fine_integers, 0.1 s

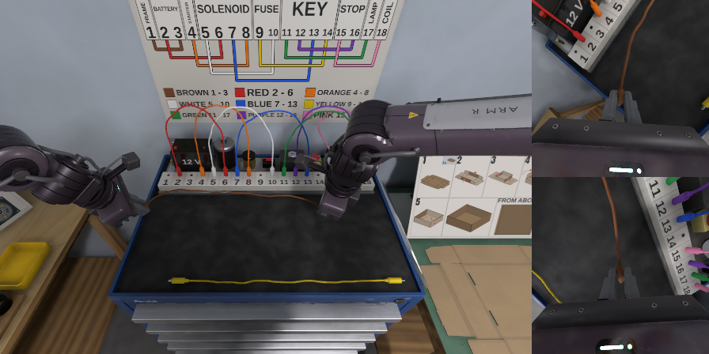R 522 -143 79, 24 4 -97, 90 -37 21, 11. L 511 293 96, 41 -17 -89, -80 -54 -26, 11. Base. Head 0 46. Camera 137 1 585, 70 0 -72, 0 -100 0
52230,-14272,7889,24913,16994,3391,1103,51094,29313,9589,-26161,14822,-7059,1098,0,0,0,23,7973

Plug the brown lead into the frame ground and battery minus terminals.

52979,-13877,8407,25509,16268,4744,0,52031,29290,9632,-26156,14824,-7063,0,-4,-5,1,28,7970
